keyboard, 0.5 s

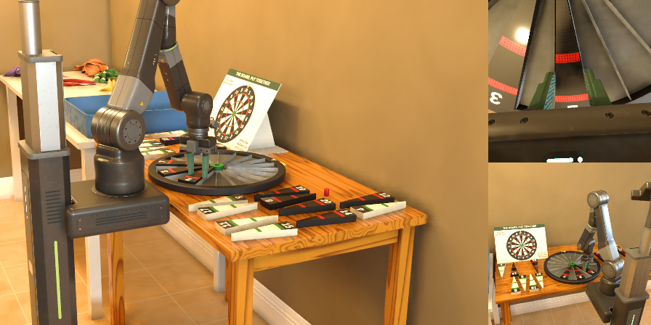R -136 657 2164, 0 100 0, 90 0 -45, 40. Base. Camera 700, 1 28 96, 100 -2 0

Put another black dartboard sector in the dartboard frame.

> z14
